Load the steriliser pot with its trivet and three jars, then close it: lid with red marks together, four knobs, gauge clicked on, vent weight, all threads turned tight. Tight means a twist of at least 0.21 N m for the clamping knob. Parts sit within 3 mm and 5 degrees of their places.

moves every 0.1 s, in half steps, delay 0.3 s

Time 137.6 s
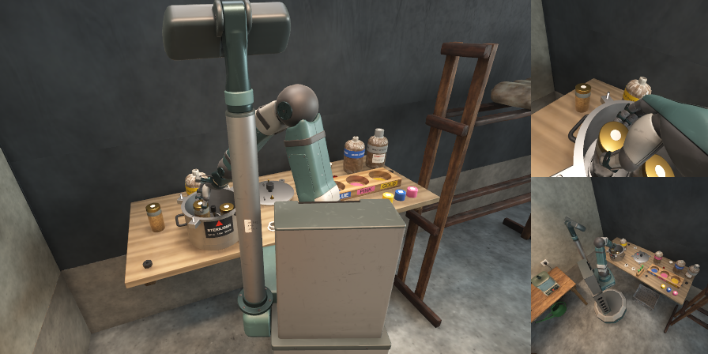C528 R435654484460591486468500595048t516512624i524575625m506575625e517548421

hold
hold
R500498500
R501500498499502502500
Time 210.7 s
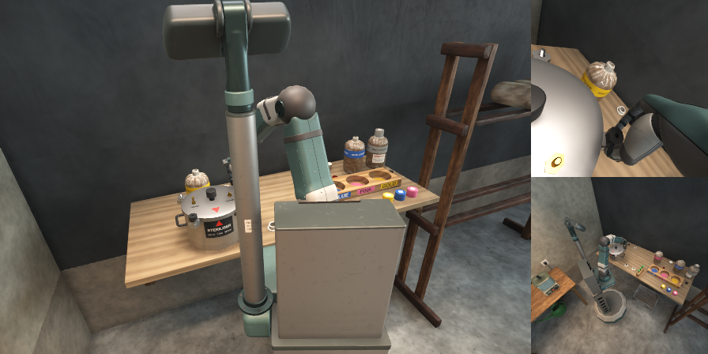C528 R463650521500600500450500587016t515525624i515568625m507544563e518551432

Rt500499500i500501500m500500506
Rm500500506
R500498500i500501500m499500506
R505498504t500499500m499499505
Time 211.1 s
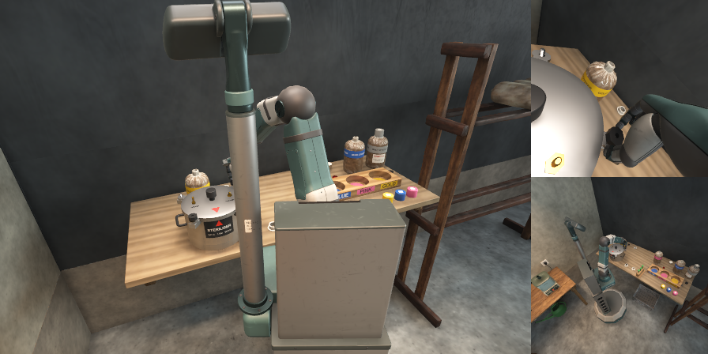C528 R463650521500600500450500587020t515523624i515571625m507544566e518551432

R516498509500504500500m500500502
R520498516500506500500m500500502
R512498524
R491500516500500500500
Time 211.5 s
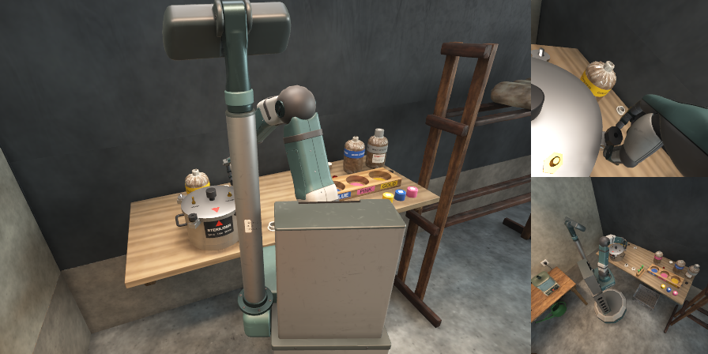C528 R464650521500600500451500587021t515522624i515572625m506543573e518551432

R455500489500490500500
R446500462500486500500
R474500451502490501500
R518500466500500500500t504505500
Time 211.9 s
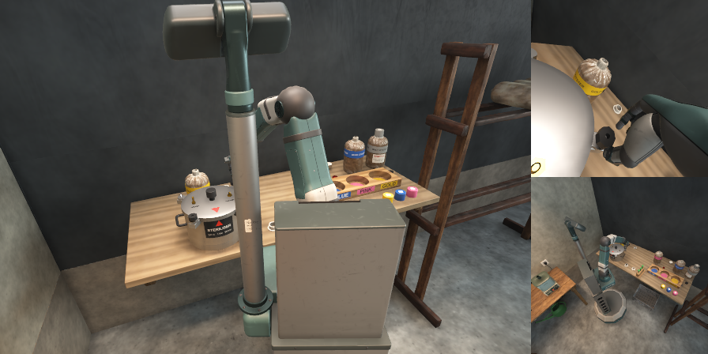C528 R464649525500600500452500588023t513520624i515572625m506543574e518552434

R557498504499512502500t501502500
R559500535499516502500
R526502547
R482500534500500500500i500496500
